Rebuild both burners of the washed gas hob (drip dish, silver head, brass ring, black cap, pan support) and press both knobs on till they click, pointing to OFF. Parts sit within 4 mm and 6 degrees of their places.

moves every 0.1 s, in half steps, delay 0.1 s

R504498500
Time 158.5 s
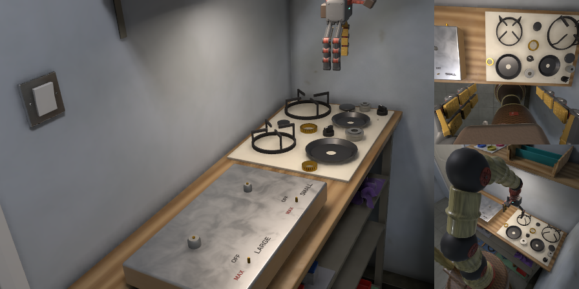C526 R572597569500600500547500589132e651468536

B500504499
B500513497
R500496498 B500525494
B500537491
B500546488
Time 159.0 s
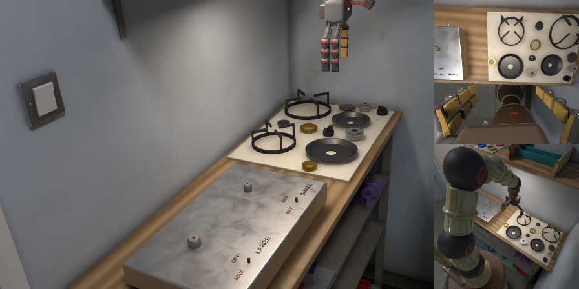C526 R570597565500600500548500588132e648468532

B500553487
B500556486
B500555486
B500551487
B500545489
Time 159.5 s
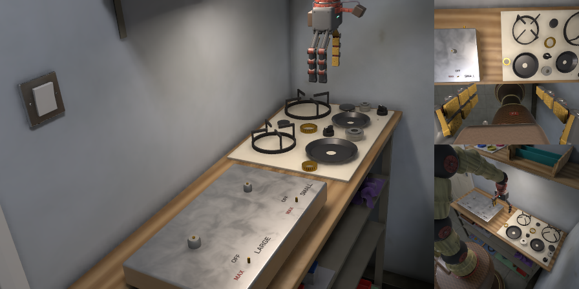C526 R558597545500600500552500585132e636468509

B500535492
B500523495
B500511498
hold
hold
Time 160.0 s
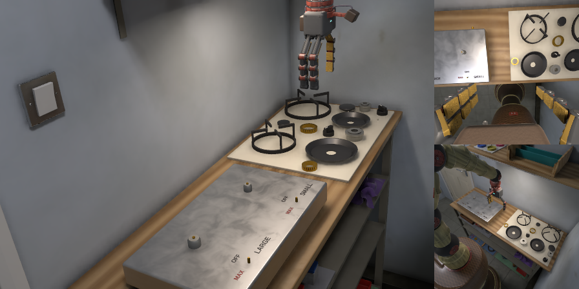C526 R552597536500600500554500584132e629468496

hold
hold
R504516502502498498460
R511540513506494496460
R521568523510488494460
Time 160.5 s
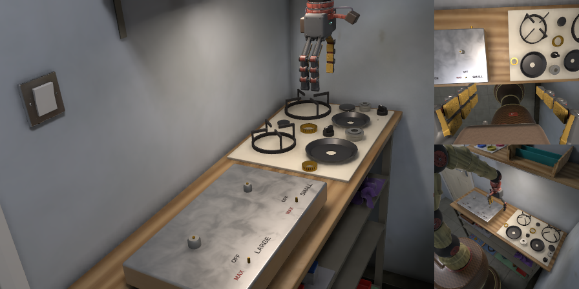C526 R553600537501600501553498585132e628468497

R525584529512484495500
R527596531516482493460
R527598531518480493460
R527600529520478493460
R527600529520478493460
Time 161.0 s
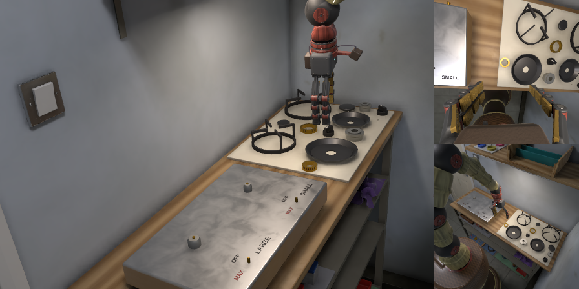C526 R558624545507599515538484591103e616475503

R527598527520478495460
R525596525518480497460
R521584519516484499460
R515570515512488499460
R510548508508492500460
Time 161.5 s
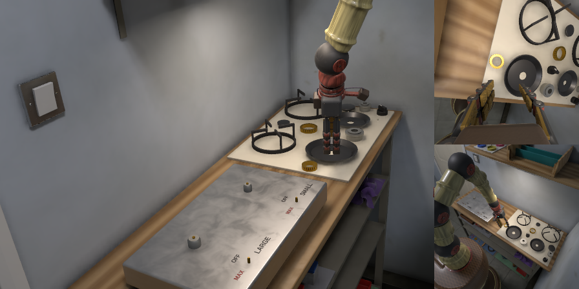C526 R564649551508595531522468592057e602490508

R506532504504496500467
R504514502
R502502500500500502500
hold
hold
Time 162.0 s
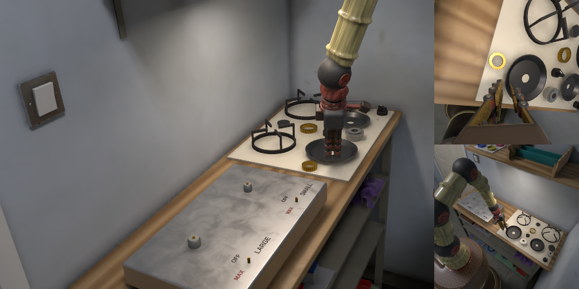C526 R564656552507594534519466592020e599496509

hold
hold
R504496502
hold
hold
R504496500
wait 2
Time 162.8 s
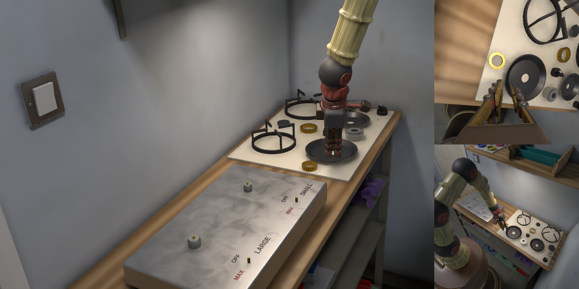C526 R565655552507594534520466592020e600496509

R502512508
R501526514
R503534516
R503532514500500500500
R506528510
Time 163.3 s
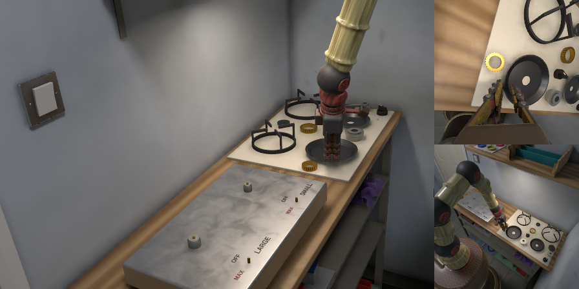C526 R565661555507594533520466592020e598500512

R504518508
hold
hold
hold
R504498500500500500480
hold
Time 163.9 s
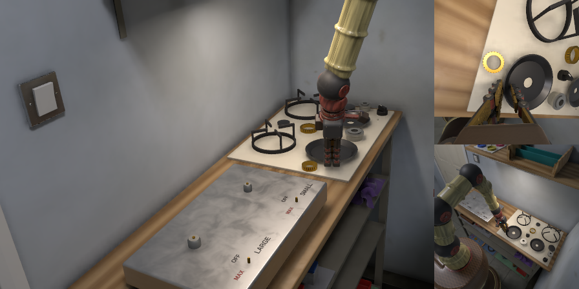C526 R565665556507594534519466592020e596504514

R502498500
hold
hold
hold
hold
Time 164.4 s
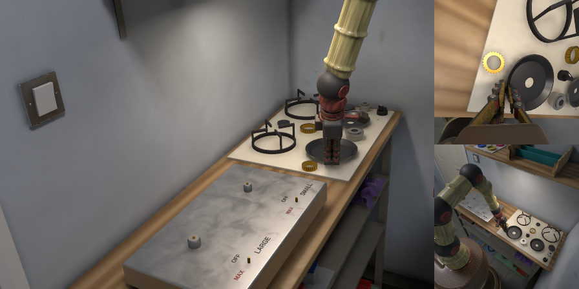C526 R565665556507594534519465592007e596504514

R504498500
hold
hold
hold
hold
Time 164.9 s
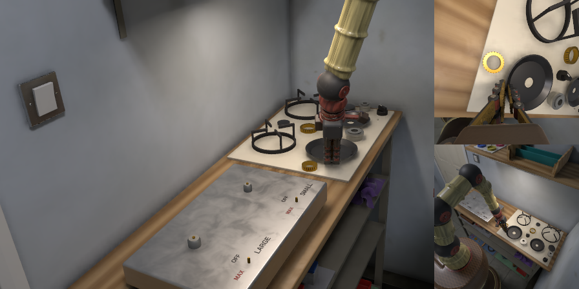C526 R565665556508593535519464591006e596504513

R504490498504502500500
R504482498512500499500
R502472496522500495500
R502466496530500493500
R502464496532500494500
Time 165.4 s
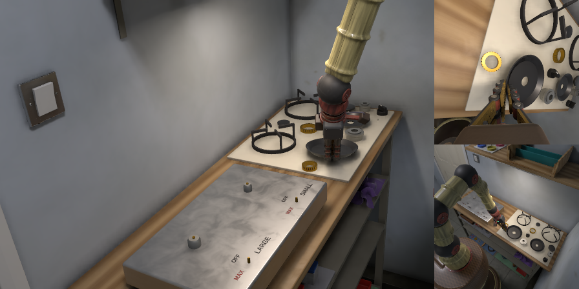C526 R565661556510588547518452586003e597504508

R500464498532500494500
R498466500532500494500
R496468494526500495500
R489460479516496497500
R478448465506490498500
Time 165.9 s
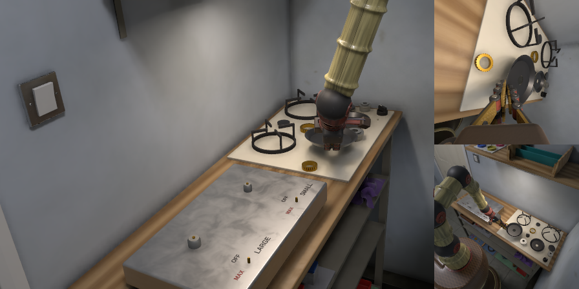C526 R564652554514572568515430570002e595507498

R461448444502486500500
R446454425500484500500
R436464415500480500500
R432472413500478500500
R434478413500478500500
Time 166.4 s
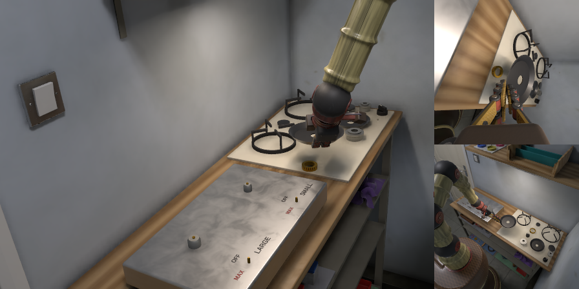C526 R550641536504571571504429571002e598501486

R434480413498476500500
R434480411498476500500
R434480411498474500500
R434480411500474500500
R434480411500474502500
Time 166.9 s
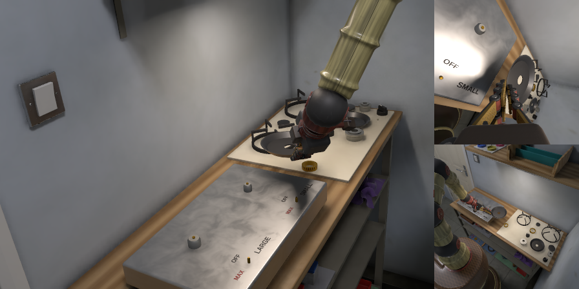C526 R532636512489571569488430570002e597499474

R432480411500474502500
R432478411498472500500
R434478413498472500500
R434480413500474502500
R434480411500474502500
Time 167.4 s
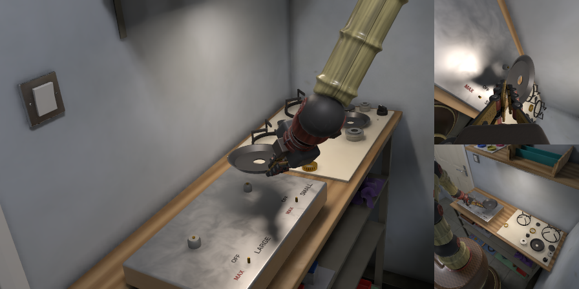C526 R514632488473572564471430566002e595500464

R432480409500474500500
R432478411498474500500
R434478413498476502500
R434480413500476502500
R434480413500476502500
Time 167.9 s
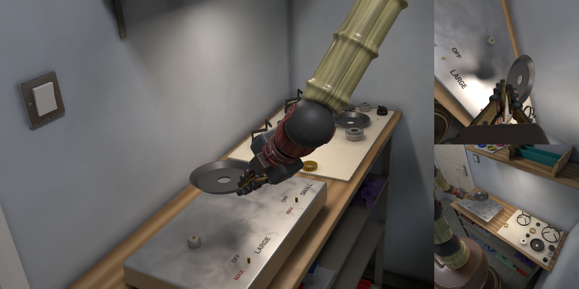C526 R496627464459572556457431558002e592502455

R434484411500478502500
R436488415500480502500
R444498425500484502500
R455508440498486502500
R476518465
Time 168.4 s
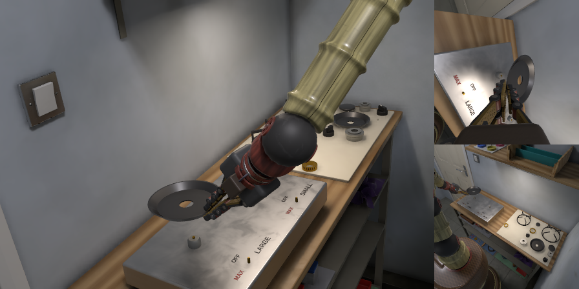C526 R479626441450572549448431550002e586508446

R491518488
R500510500500498502500
R504500502
R504496502500500502500
hold
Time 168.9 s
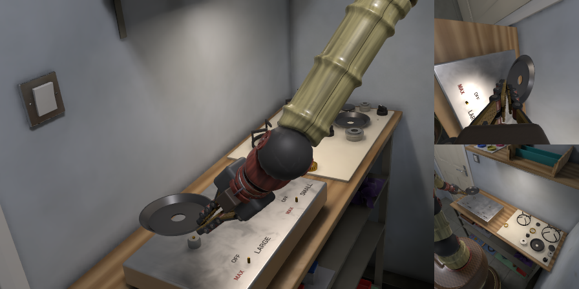C526 R477630438448572546447431548002e584512443

hold
R516510507502500502500
R530526509504500504500
R535544512506500504500
R530550509506500504500
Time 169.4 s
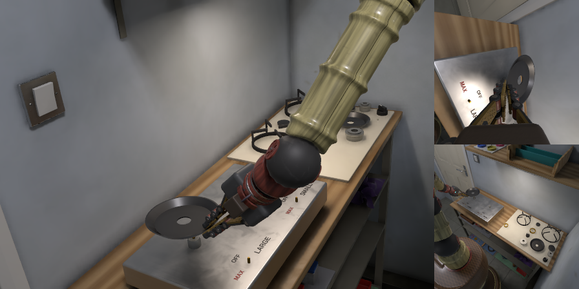C526 R480634439447571547448429547002e584513443

R520554507
R510550502502500502500
R504540500
R504530500
R504518500
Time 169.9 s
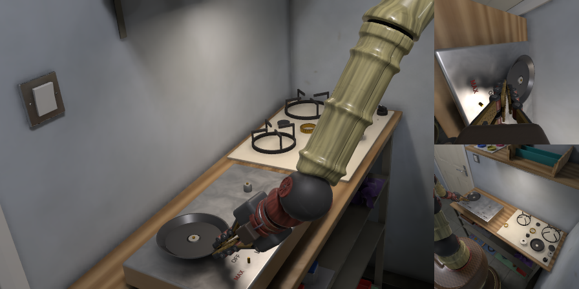C526 R483648440447569549449427546002e582522440

R504510500502498502500
hold
R504500502500500502500
hold
hold
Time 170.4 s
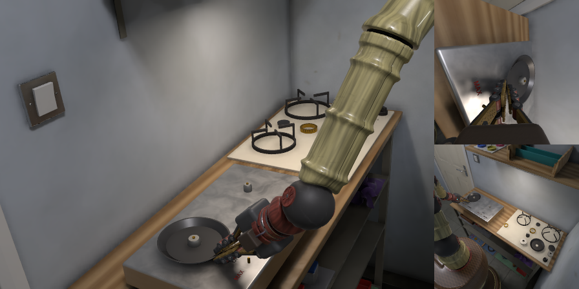C526 R483650440445568549449426545002e581524440

R504500502500500500510
R504500502500500500506
hold
hold
hold
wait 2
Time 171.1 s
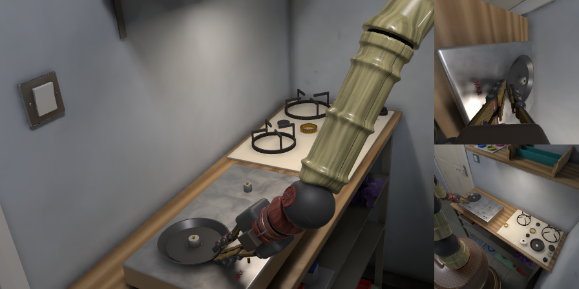C526 R483650440445568549449426545011e581524440

hold
R512482493
R523466487
R526444497498504500500
R529436519498508498500
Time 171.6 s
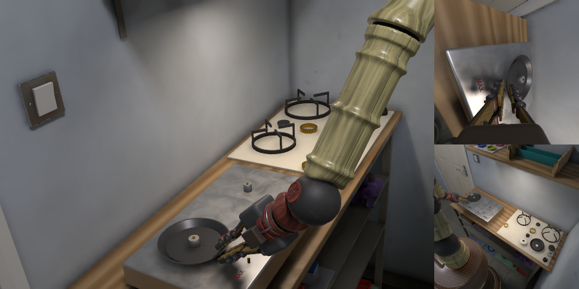C526 R485647438446568549449427545012e583522439

R537446554496514498500
R550468585496518496508
R555484599496522496500
R557492599496524496500
R559498599496524496500
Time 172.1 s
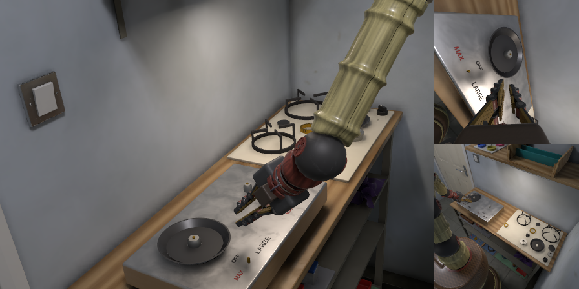C526 R497637456455571554455430555014e590509448

R559502599494524496500
R561504601494526496500
R559502601494528496500
R559504599494528496500
R557504599494528496500
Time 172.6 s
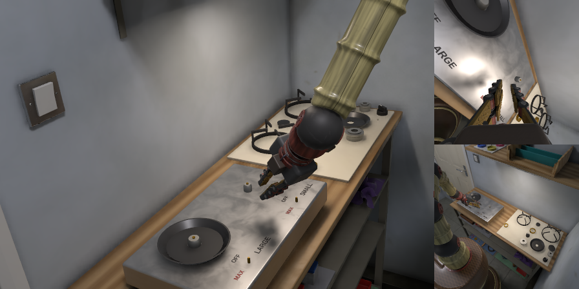C526 R512639483470576558466435568020e593503460

R559504599494528496500
R557502599492528498500
R559502599492528498500
R557502599492530498500
R557504597492530498500
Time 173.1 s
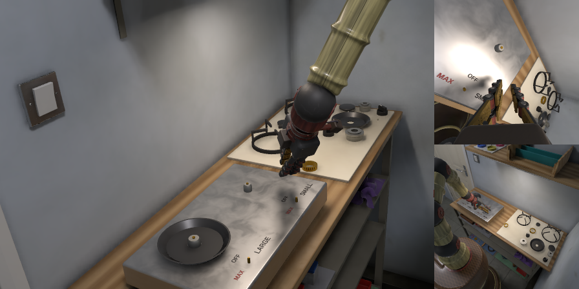C526 R527641509487581557483441579020e595499474

R557502597494528500500
R559502599494528500500
R557502599492528500500
R557502597492528500500
R557504597494528500500
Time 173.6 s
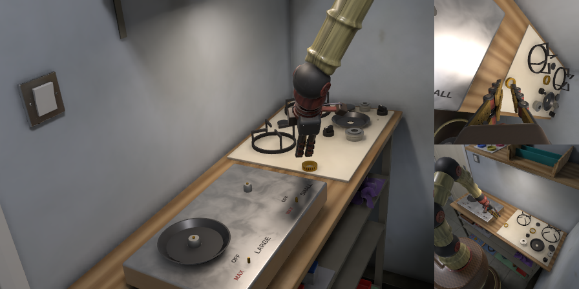C526 R541642536502586552505448585020e598497489

R557504597494528502500
R557502597494528502500
R557502597494528502500
R557502597494526502500
R555502599494526502500
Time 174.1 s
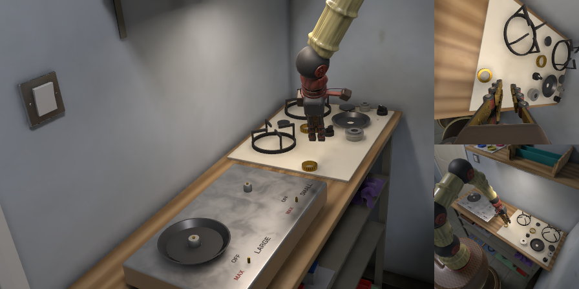C526 R556644562514589543528455585020e601497505

R557504597494526502500
R557504597496524504500
R557502597496524504500
R557504595496522504500
R557506597496522504500
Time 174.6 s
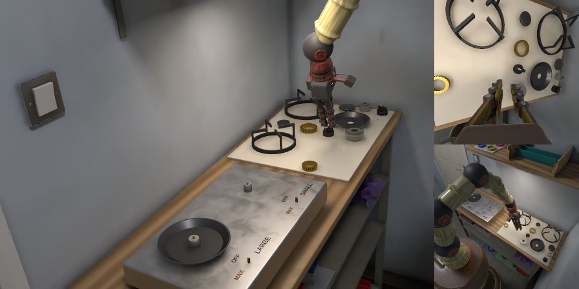C526 R571646588520592533548461579020e605498523

R557510595496520502500
R554514593498520502500
R546522576498516502500
R535526560500512502500
R520526533500508502500
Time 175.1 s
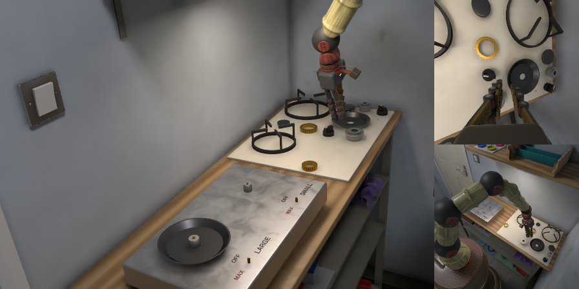C526 R584651612523594525562466571020e609504540

R507522512
hold
R500502496
R500496496
hold
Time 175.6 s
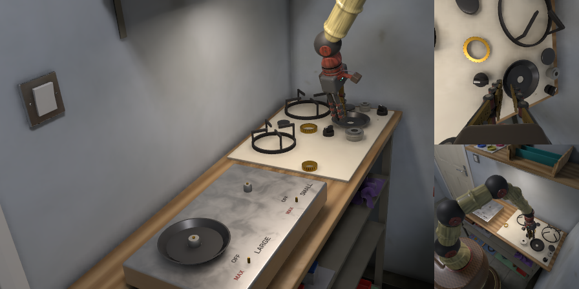C526 R586656615523594525564467569020e610509545

hold
hold
R498496496
R498496494
hold
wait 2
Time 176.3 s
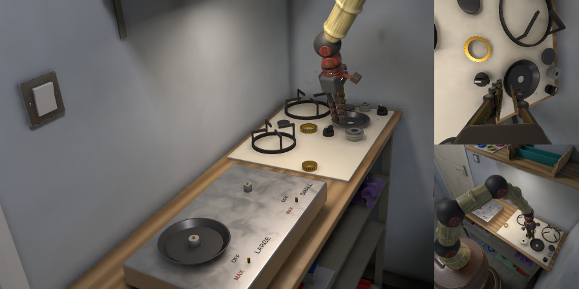C526 R586655615523594525564466569020e609509545

R502510500
R502526502502500500500
R506534504
R508532506
R508524506
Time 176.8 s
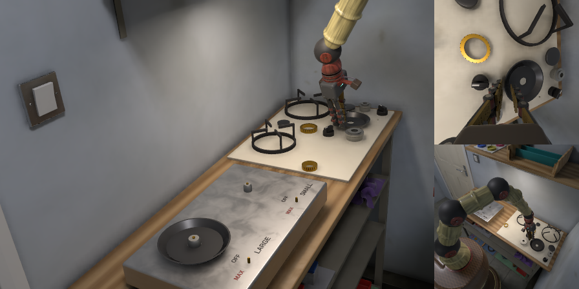C526 R587661616523594525564466569020e608512547

R506516502
R504504500
hold
Re488504509
R500498498500500500480
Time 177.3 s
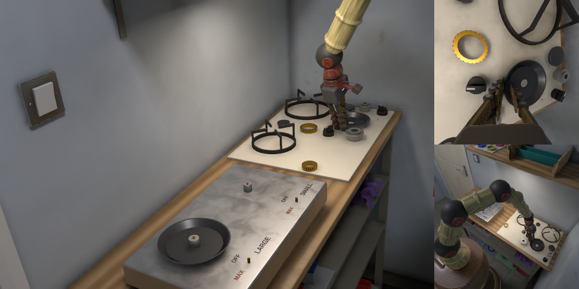C526 R588665617523594525564466569020e608515549

hold
hold
hold
hold
hold
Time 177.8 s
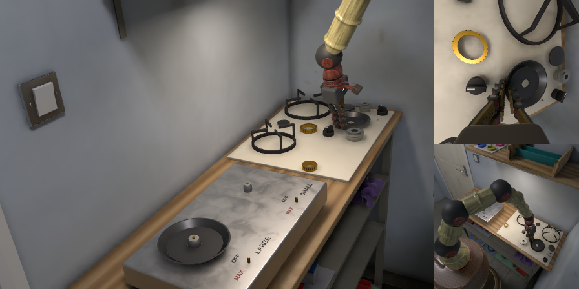C526 R588665617523594525564466569007e608515549

hold
hold
R500498496500500500500
hold
hold
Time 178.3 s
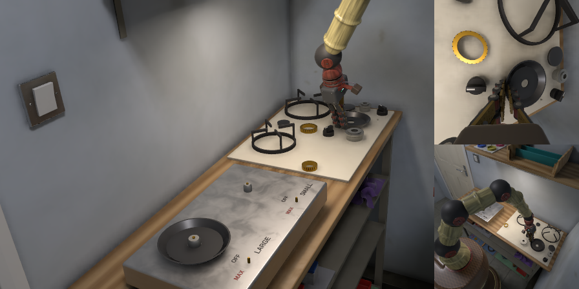C526 R588665617524593526563464569006e607515549

hold
R500492496502498498500
R500482494508498492500
R500472494517500485500
R498468492521500479500
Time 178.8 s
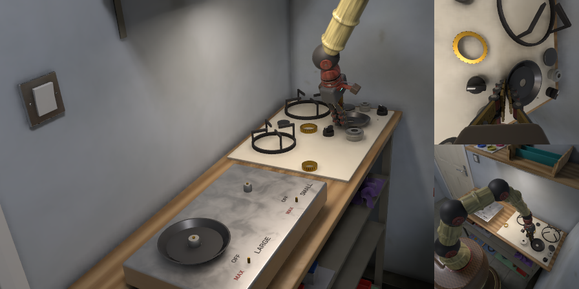C526 R587662617528591532561458567004e606515547

R498464494525500477500
R498464496525500477500
R498464498525500479500
R496466494521498481500
R489460481513494489500
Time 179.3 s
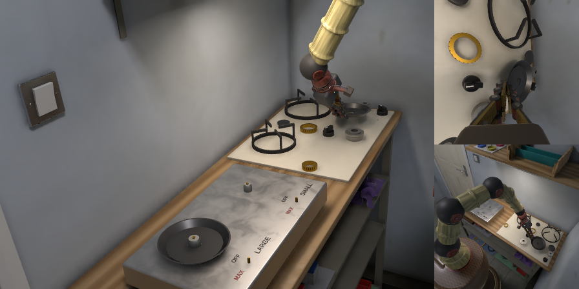C526 R587654616545574550550433555002e600517539

R480452465504492494500
R465450440502486498500
R452454422500482500500
R444462411500480500500
R442470409498478500500
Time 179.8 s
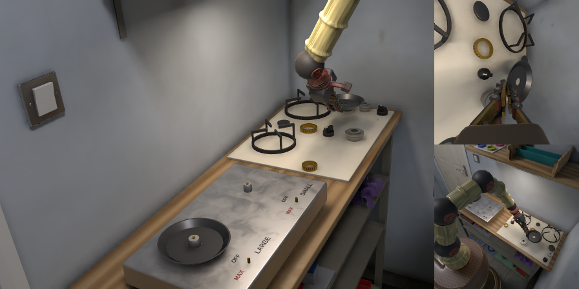C526 R578643602540571558541429558002e598510527

R440478407498476498500
R440482409498476500500
R442484409500476500500
R442482409500474500500
R442482407498474500500
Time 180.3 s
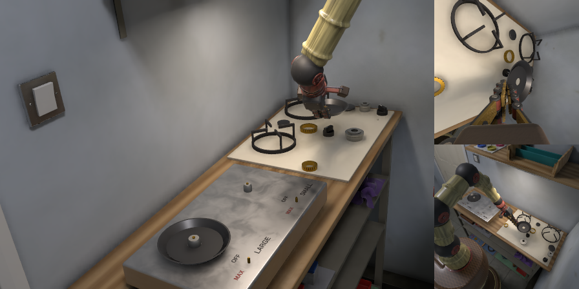C526 R562638578527570566527429565002e597503510

R440482407498472500500
R440482409498472500500
R442484409498472500500
R440482409498472500500
R440482409498472500500
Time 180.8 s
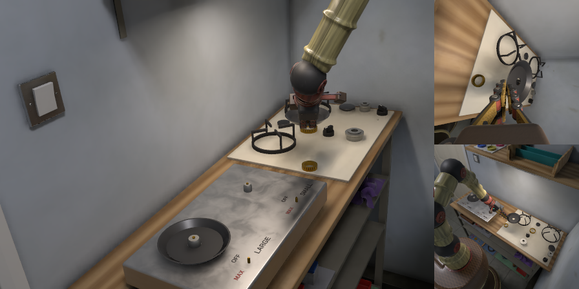C526 R545633553510571570509429570002e597499494

R440482409498472500500
R442482409498472500500
R440482407498472502500
R438482407500472502500
R438482409500472500500
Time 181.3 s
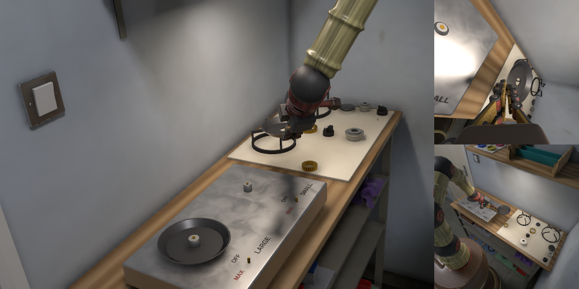C526 R529629528491571570491430571002e598496482

R440482409498472500500
R440482409498474502500
R440484409498476502500
R440486409500478500500
R440492411500478500500
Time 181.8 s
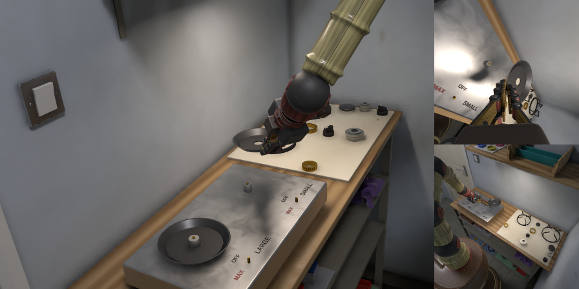C526 R513625503476571566475430567002e597496471

R450502423500482500500
R459510440498486502500
R478518465498490502500
R495520488
R502512498
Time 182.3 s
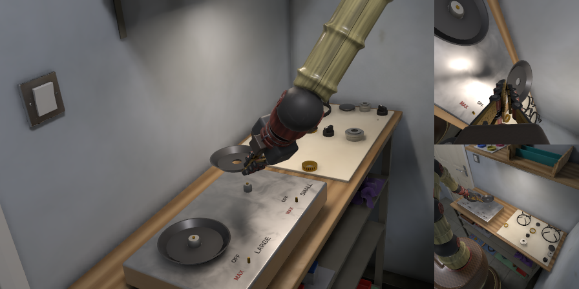C526 R502629487468572562466430563002e592500463

hold
hold
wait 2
R504496502
R506496504
R506496504
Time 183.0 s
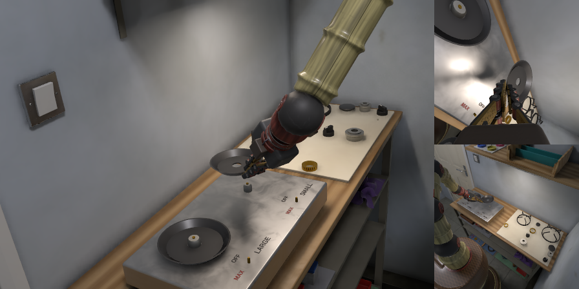C526 R502630487467572561466430563002e591501463

hold
hold
R514510509
R523526515502500502500
R529544517
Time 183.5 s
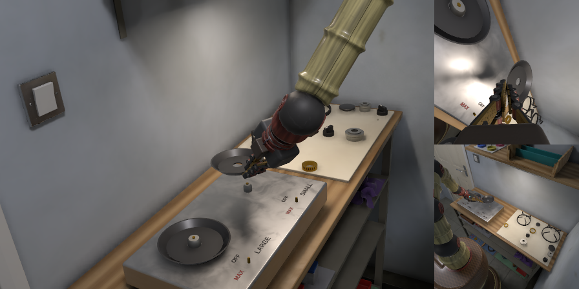C526 R503631488468572561466430563002e592501463

R527552515502500502500
R519554511
R510550504502500500500
R504540500
R502530500
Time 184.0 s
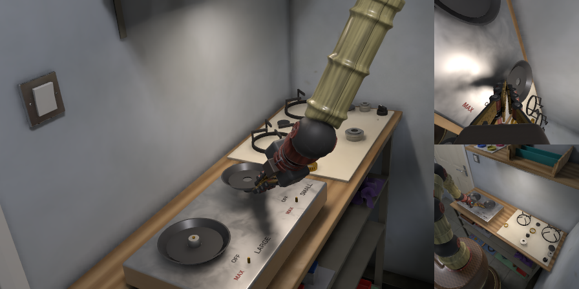C526 R508645491467571563467429562002e588510463

R504520500500500502500
R504514502
R504504502
R504498502502502500500
Re482500495
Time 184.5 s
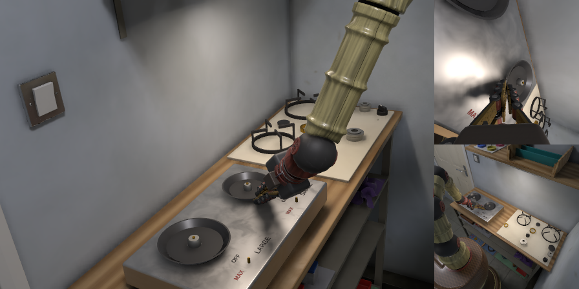C526 R508651491466570563467429562002e586514462

hold
hold
R504498502500500500510
R504498502500500500506
hold
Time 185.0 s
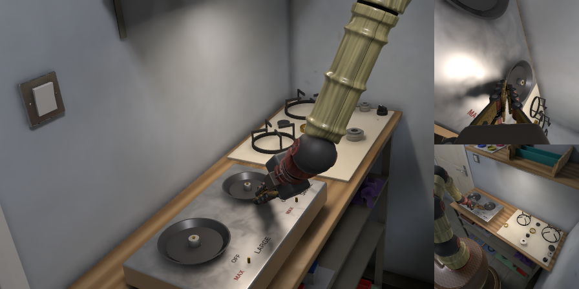C526 R507651491466570563467428562002e585514462

hold
hold
hold
hold
R502498502
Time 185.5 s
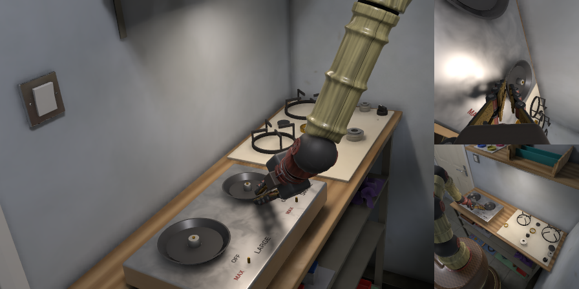C526 R508651491466570563467428562011e585514462

hold
hold
R509484488
R515466479
R519444489498502500500
